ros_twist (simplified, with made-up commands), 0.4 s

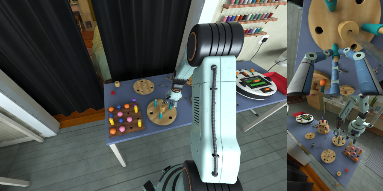R 380 -264 89, 3 -1 -100, 94 -35 3, 16, tips 0 -14 146, 15 8 146, -15 8 146. Base. Camera 40 170 745, 58 -34 -74, -51 -86 0

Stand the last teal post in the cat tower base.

twist: {linear: {x: 0.000, y: -0.001, z: -0.020}, angular: {x: -0.01, y: -0.02, z: 0.00}}
gripper: {position: 0.001}
thumb: {thumb_x: 0.000, thumb_y: 0.000, thumb_z: 0.000}
index: {index_x: 0.000, index_y: 0.000, index_z: 0.000}
middle: {middle_x: 0.000, middle_y: 0.000, middle_z: 0.000}
cmd_vel: {linear: {x: 0.000, y: 0.000}, angular: {z: 0.000}}
